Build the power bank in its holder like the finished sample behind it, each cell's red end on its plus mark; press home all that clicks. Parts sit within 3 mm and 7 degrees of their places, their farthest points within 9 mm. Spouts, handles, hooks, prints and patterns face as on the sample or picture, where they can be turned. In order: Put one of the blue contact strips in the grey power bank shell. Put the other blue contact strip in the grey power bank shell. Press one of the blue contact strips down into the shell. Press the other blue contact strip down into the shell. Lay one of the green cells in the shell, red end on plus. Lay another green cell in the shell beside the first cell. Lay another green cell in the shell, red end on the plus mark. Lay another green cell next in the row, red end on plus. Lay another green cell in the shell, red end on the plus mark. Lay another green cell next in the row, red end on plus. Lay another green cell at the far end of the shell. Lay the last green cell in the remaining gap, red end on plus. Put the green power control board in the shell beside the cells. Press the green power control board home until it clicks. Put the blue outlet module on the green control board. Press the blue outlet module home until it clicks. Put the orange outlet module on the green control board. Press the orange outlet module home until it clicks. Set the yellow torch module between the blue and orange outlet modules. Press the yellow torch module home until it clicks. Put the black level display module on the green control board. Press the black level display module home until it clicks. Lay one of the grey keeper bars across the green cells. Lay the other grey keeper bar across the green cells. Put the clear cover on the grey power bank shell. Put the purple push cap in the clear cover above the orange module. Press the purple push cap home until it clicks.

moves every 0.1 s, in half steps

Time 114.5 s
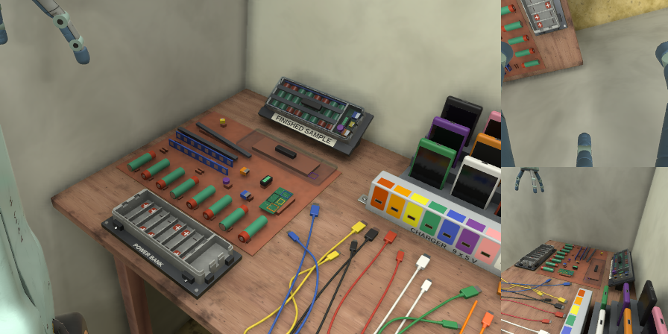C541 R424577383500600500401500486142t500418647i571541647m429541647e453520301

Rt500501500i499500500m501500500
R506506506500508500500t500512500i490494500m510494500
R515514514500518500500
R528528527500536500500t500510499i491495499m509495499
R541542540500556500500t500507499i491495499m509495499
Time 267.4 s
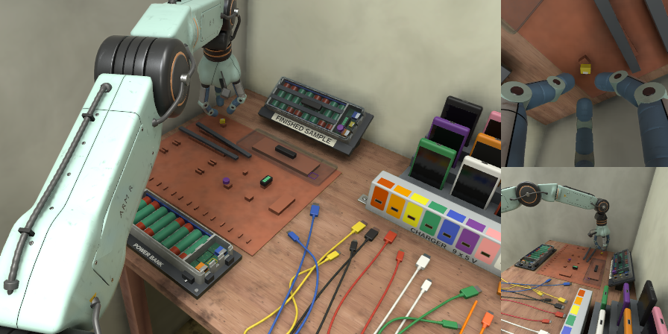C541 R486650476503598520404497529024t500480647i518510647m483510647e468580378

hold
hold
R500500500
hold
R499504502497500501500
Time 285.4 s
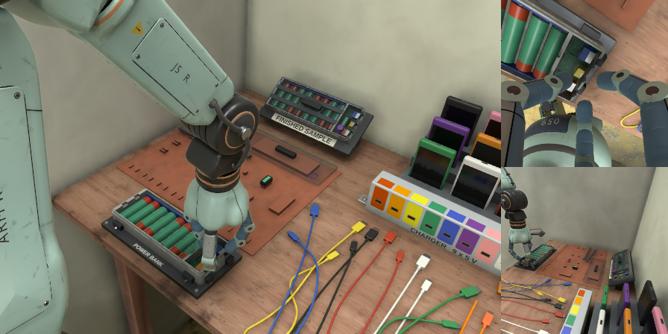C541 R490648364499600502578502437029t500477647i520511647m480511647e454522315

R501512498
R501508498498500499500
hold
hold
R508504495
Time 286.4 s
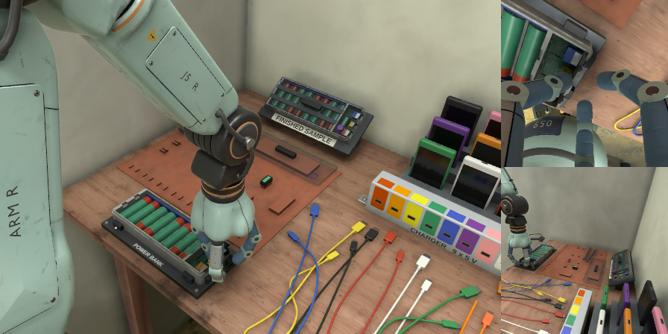C541 R493652362500600500578500437029t500478646i520511647m480512647e456523319

R500522500
R501528498t500498502
R501528498t500496503
R500526500
Rt500493505
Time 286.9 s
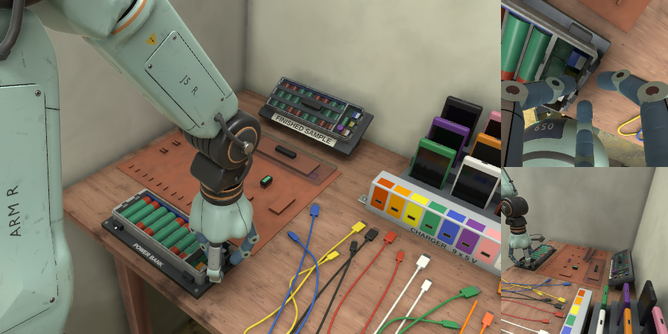C541 R492653363499600502578502437026t500482643i520511647m480512647e457524320

Rt500492506
Rt500490507
Rt500489507
R505524496t500487507
R505518496t500486507
R505510496t500485507
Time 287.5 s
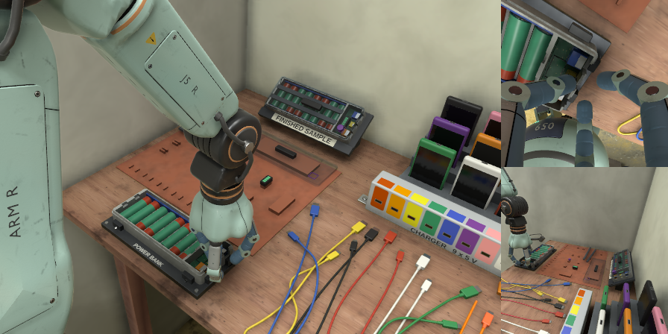C541 R492653363499600502578502437027t500481645i520511647m480512647e457524319

R505502496
R503494499498500496500t500486505
R501478503498498496500
R504466512498492499500t500499500
R516470543500478500500t500508497
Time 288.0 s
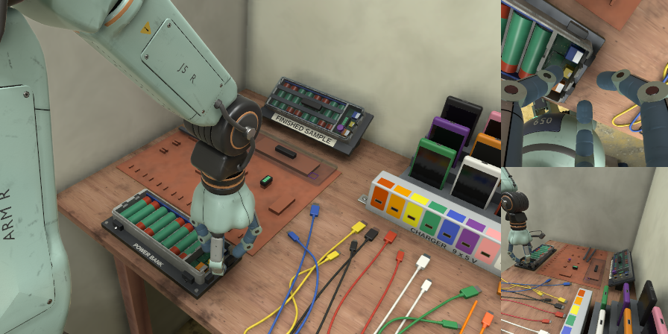C541 R493648363500600500579500439036t500467651i520511647m480512647e455523317

R529484575500462500500t500509496
R536498593498450499500t500506497
R538504601500446500500
R538506601500446500500
R539508600501446498500
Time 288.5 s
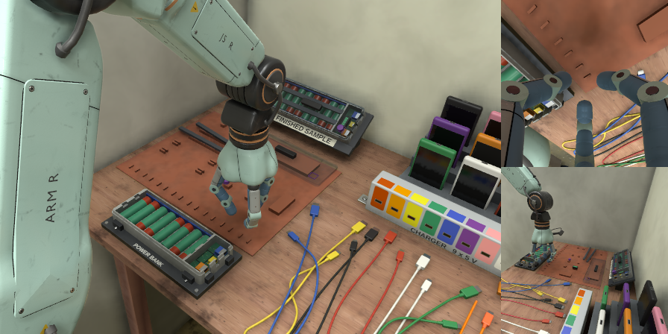C541 R502647388500600499598500479030t500476647i520511647m480512647e464529332

R539508600503446499500
R538508599502448501500
R535506592502452501500
R532506581503456499500
R523504561503466499500
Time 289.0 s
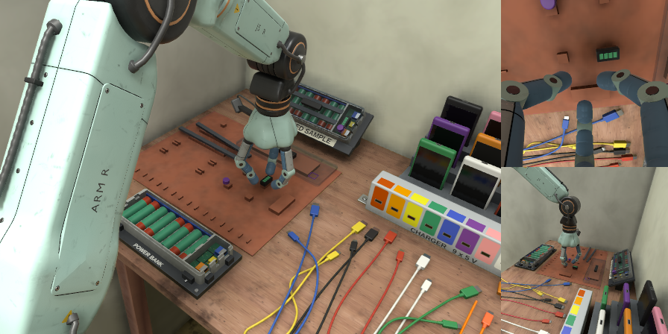C541 R512648413500600500596500526030t500476647i520511647m480512647e473542349

R513504539501478498500
R507502519
hold
hold
hold
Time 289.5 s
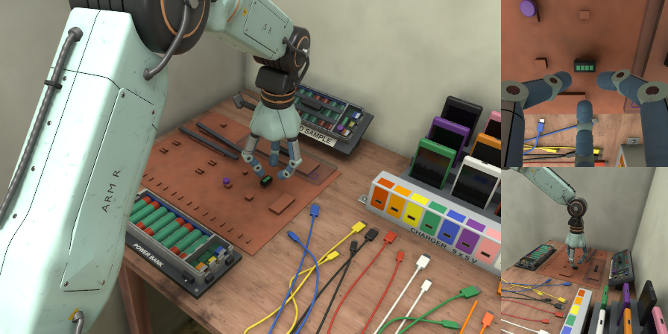C541 R514649419500600500593500536030t500476647i520511647m480512647e475545352

R501506498t500496500i504503500m496502500
R501514498
R500524500m496502500
R500530500i502501500
R500526500
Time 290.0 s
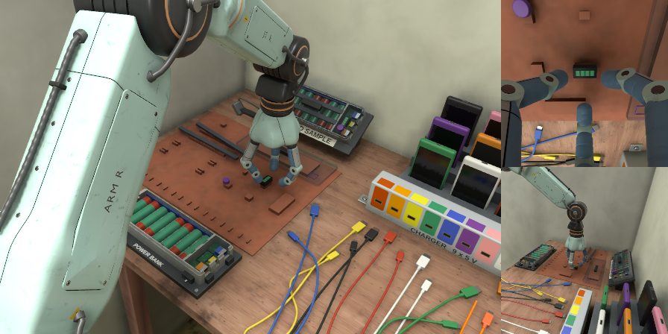C541 R514654419500600500593500536039t500473647i524514647m476514647e476547354

R500518500
R500508500
hold
R500500500
hold
Rt500506500i496497500m505497500
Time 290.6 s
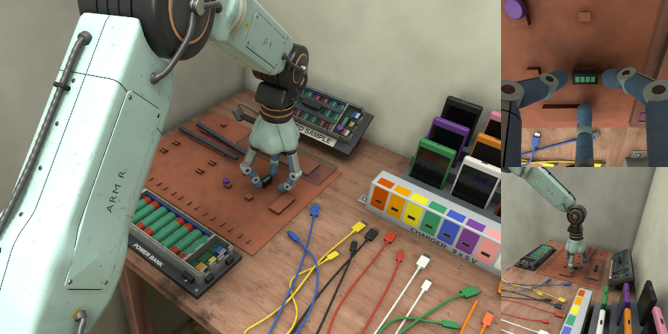C541 R514656419500600500593500536039t500473647i524514647m476514647e476548354

hold
Rt500506500i496497500m505497500
Ri495498500m504498500
R500498500t500502499i498499499m502499499
R500492500
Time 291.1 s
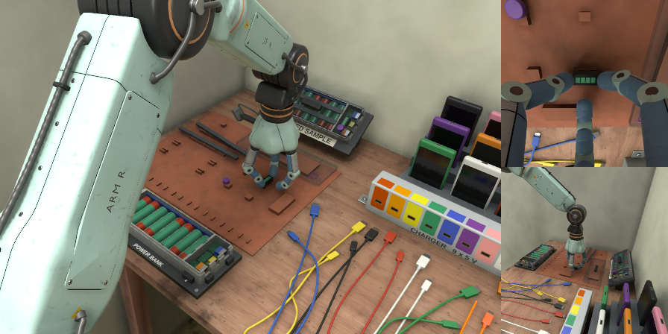C541 R514656419500600500593500536028t500479647i520512647m482510647e476548354

R500482500i499498499
R499468497
R494460487
R479466459
R462480429
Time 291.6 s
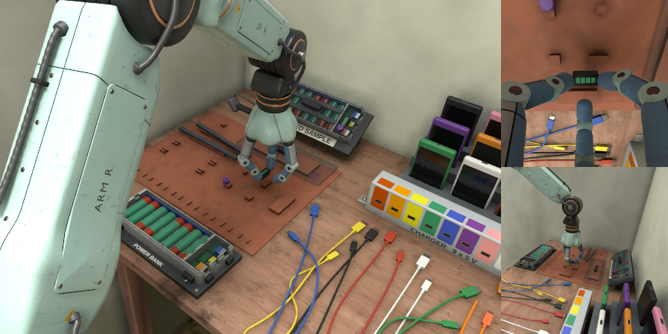C541 R512648415500600500593499536027t500479647i520512647m482510646e473542349

R453492412
R450498406
R450500406
R450502403
R450502406
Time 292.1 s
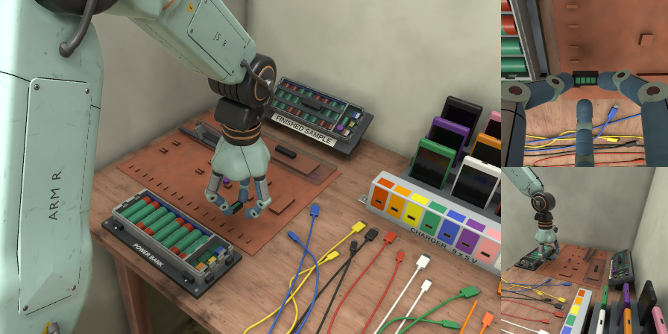C541 R497647386501600501593499536027t500479647i520512647m482510646e463529332

R451502408
R456502419
R465500431
R474500451
R484500469
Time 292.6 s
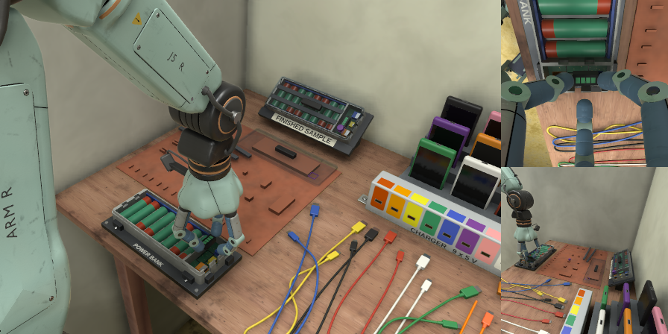C541 R488647368501600501593499536027t500479647i520512647m482510646e454523317

R492500486
hold
R500500500
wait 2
R500506500
R500512500498500499500
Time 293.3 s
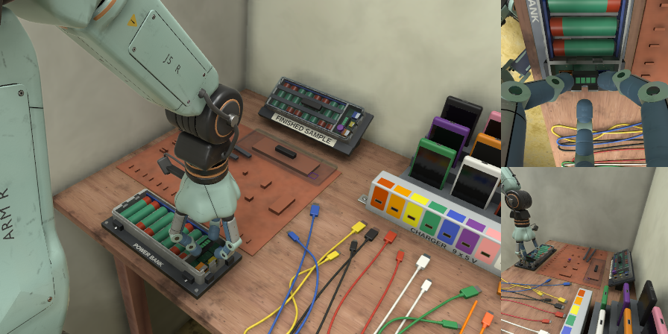C541 R487648367500600500593500536027t500479647i520512647m482510646e454523316

R500516500
R498518499499500497500
R498516499
R500512500
hold
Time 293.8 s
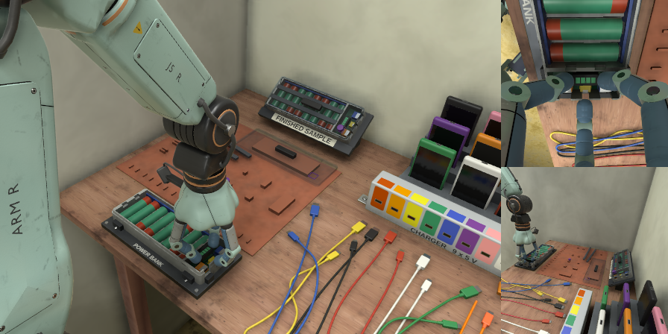C541 R487652366502600499593498536027t500479647i520512647m482510646e455523319

hold
hold
Rt500501500i499499500
Rt500501500i499500500
Rt500498500i502501500m498501500
Rt500495500i504502500m496502500
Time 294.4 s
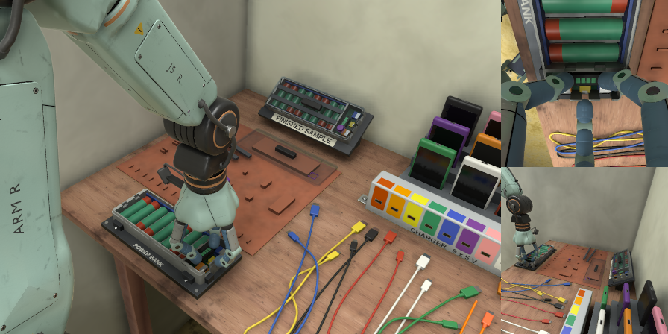C541 R487652366502600499593498536028t500478647i521513647m482511646e455524319

Rm496502500
Ri502501500
Rt500498500
Rt500499500
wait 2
R500484500500502500500
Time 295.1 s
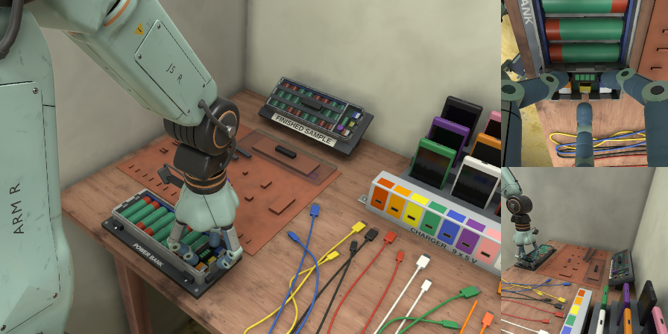C541 R487652366502600499593498535037t500473647i523514647m478513646e455524319

R500470500500508500500
R502476497500528500500m499501501
R505488496502552501500i500499500
R508496495502566501500
R509498496502570501500
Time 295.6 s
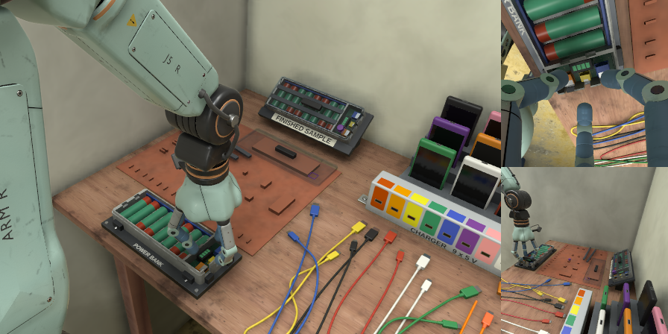C541 R488648366501600500600499502038t500473647i524514647m477513647e453522316

R508500495502572501500
R508500495502572501500
R508502495500566500500
R508506495500556500500
R504516498500536500500
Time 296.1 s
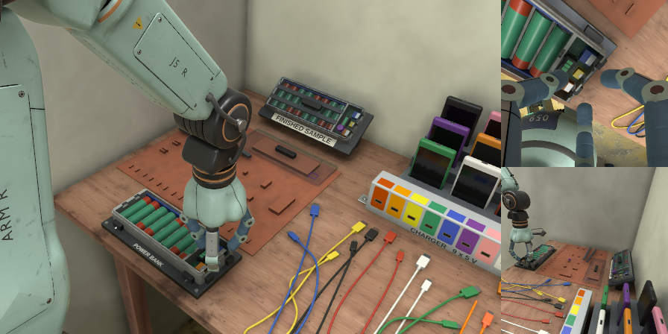C541 R490648365501600500585499447038t500473647i524513647m477514647e454523316

R501526498500514500500
R500528500
R500522500
R501522498500500500500
R501528498
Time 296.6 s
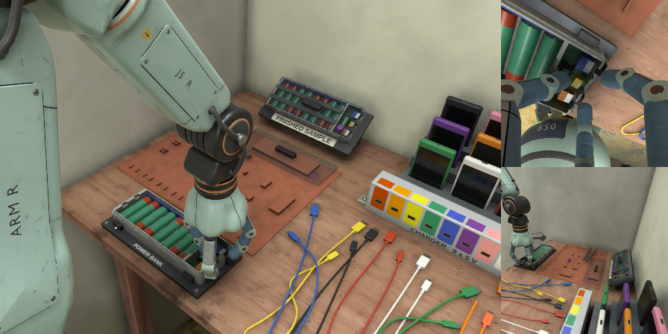C541 R490652365500600501578501437036t500475645i524513647m477514647e456524320

R501528498t500497502
R498526499
Rt500495505
Rt500493506
Rt500491506
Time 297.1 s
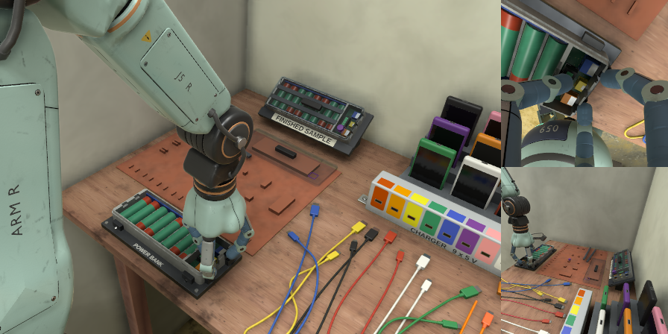C541 R489653365499600502578503437034t500478643i524513647m477514647e456524320

Rt500490506
R503524495t500488506
R503518495
R505510496t500487507
R503502495t500487506
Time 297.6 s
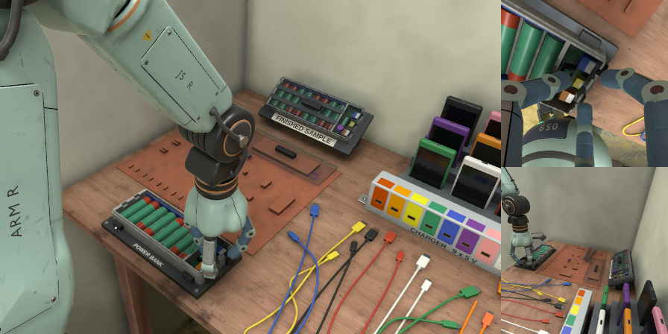C541 R490652365499600502578502437036t500475647i524513647m477514647e456524319

R502494497t500487505
R499480502497498498500t500488503
R499468513498492499500t500492501
R494470548499474497500
R489482585499456497500t500504498
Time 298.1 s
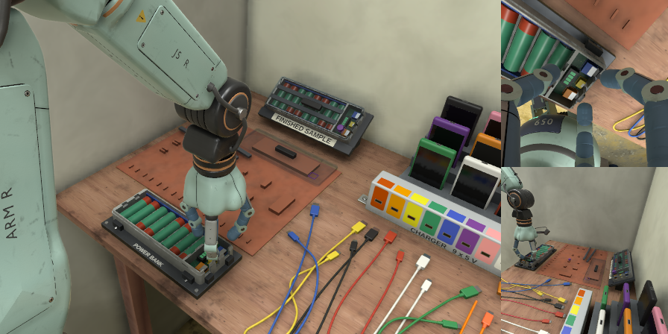C541 R489646371500600500585500448044t500463650i524513647m477514647e454523317

R488494606500448500500t500509497
R487502612499444502500t500508497
R487506612500442500500t500505498
R488506615502442501500
R488506615502442501500
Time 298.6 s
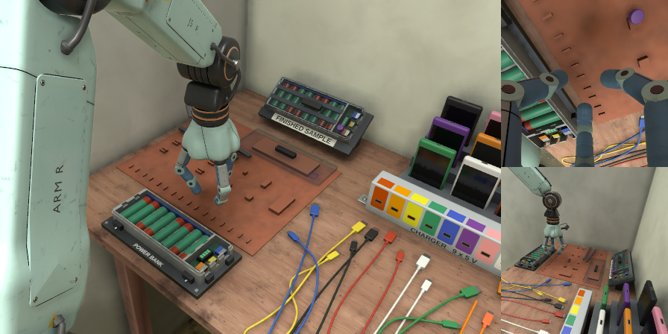C541 R486647402500600499600500499038t500473647i524513647m477514647e460531336

R486506614502442501500
R487506612502442501500
R487506612502442501500
R488506615502442501500
R489506613503444499500
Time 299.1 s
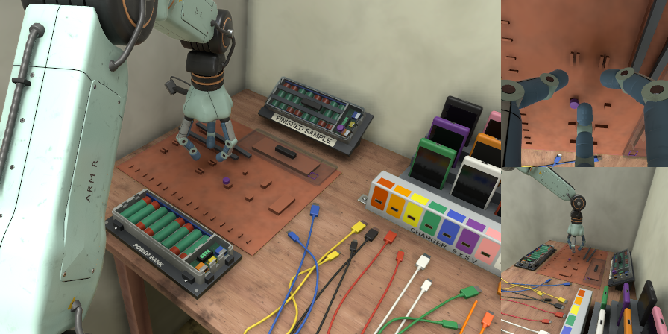C541 R482648433500600499586501552038t500473647i524513647m477514647e463546356

R488506606503446499500
R489504594502452501500
R492502570502464501500
R495502546503478499500
R498500522503490499500
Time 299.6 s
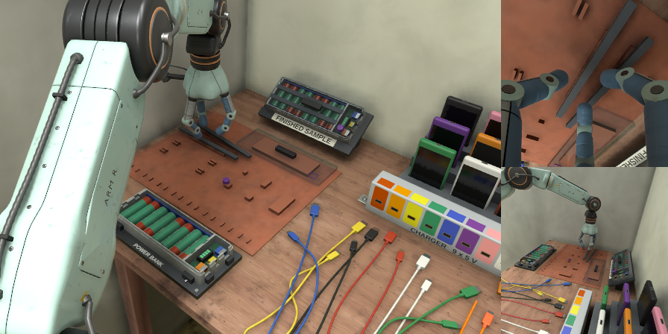C541 R479649453500600500563500578038t500473647i524513647m477514647e464563370

hold
hold
R500500500
Rt500506500i495497500m505497500
hold
Rt500505500i495497500
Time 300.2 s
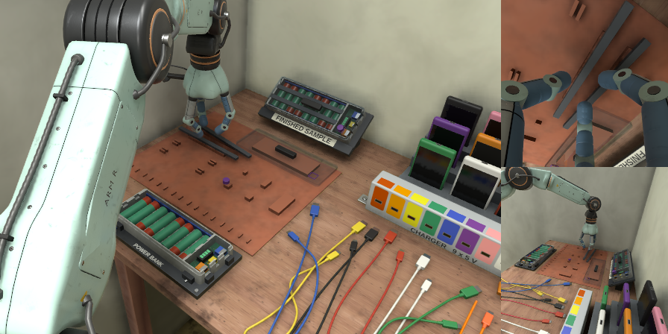C541 R479649453500600500563500578030t500477647i520512647m480512647e464564371

Rt500505498i493496497m507496497
Rt500501500i499499500m501499500
hold
Ri502501501m498501501
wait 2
R502508501
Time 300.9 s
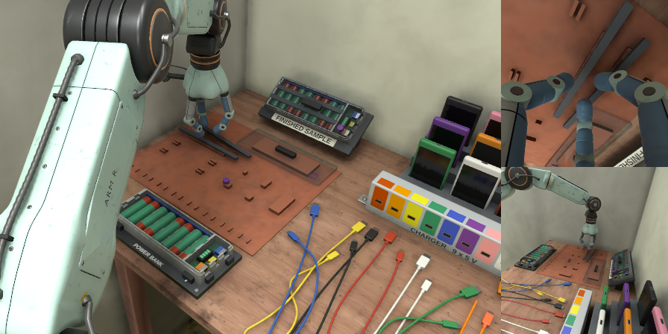C541 R479649453500600500563500578025t500479647i518510647m482510647e464564370

R502518501
R502528501
R502532501
R501528503
R502520501
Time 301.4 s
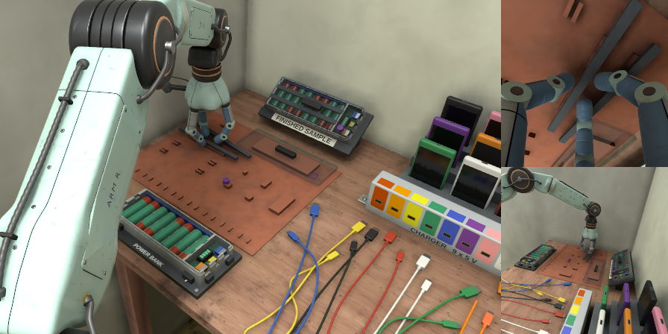C541 R480656454500600500563500578025t500479647i518510647m482510647e464567372

R500512500
hold
R500500500
hold
Rt500506500i496498500m504497500
hold
Rt500506500i495498500m505497500
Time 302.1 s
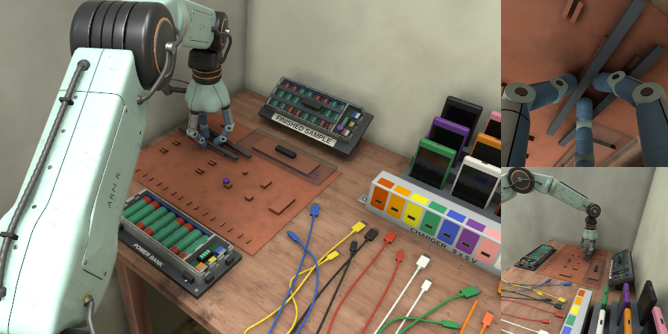C541 R480657454500600500563500578018t500484647i516509647m485509647e465567372

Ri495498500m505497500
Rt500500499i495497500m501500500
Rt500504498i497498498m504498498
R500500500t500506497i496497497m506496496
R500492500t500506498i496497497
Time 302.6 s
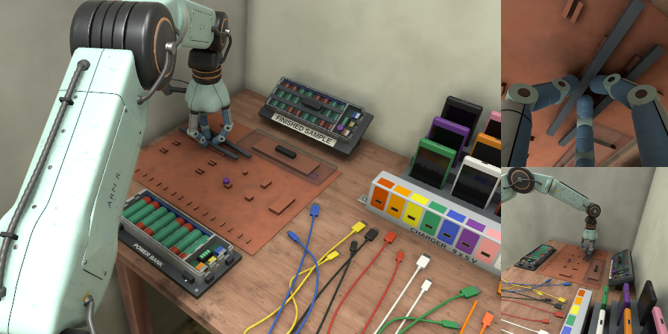C541 R480657454500600500563500578014t500485647i512508647m487508647e465567372

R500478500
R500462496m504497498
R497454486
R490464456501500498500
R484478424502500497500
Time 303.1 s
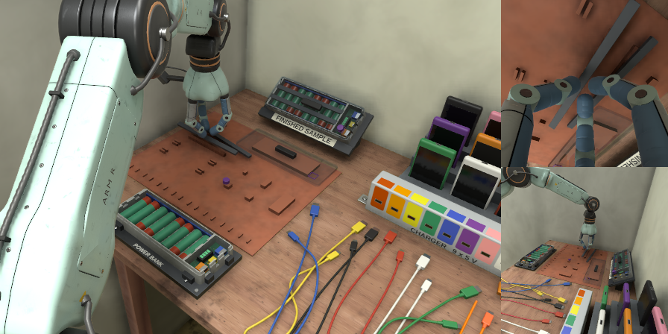C541 R479649449500600501563499578007t500488646i510506645m491506645e463559367

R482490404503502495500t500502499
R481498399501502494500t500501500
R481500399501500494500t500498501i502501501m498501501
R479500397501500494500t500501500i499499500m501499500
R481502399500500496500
